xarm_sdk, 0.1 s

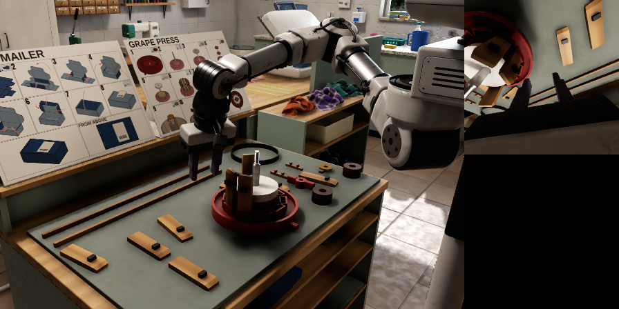R 637 150 1021, 21 -8 -98, 32 95 -1, 44. Base. Camera 32 765 1412, 60 -71 -37, -76 -65 2
arm.set_servo_cartesian([637.3, 149.6, 1021.0, -179.4, 12.7, 161.7])
arm.set_gripper_position(337)
base.move(0.0, 0.0, 0.0)

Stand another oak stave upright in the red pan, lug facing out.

arm.set_servo_cartesian([635.1, 190.7, 982.6, -179.7, 29.7, 165.7])
